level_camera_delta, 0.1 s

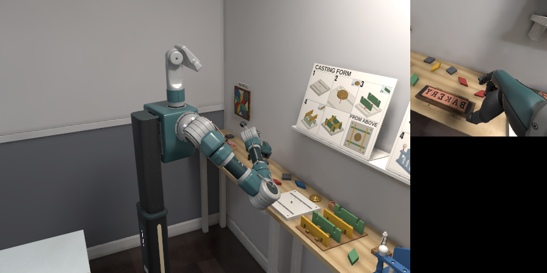R 250 715 1578, -16 88 44, 92 -2 39, 54, tips 15 0 124, 15 94 126, 6 44 74, -10 40 66, -22 40 59. Base. Camera 882, -1 36 93, 100 2 0

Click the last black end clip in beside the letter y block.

R499498501t500499500i500500500m500500500r500500499l500500500 B500500500
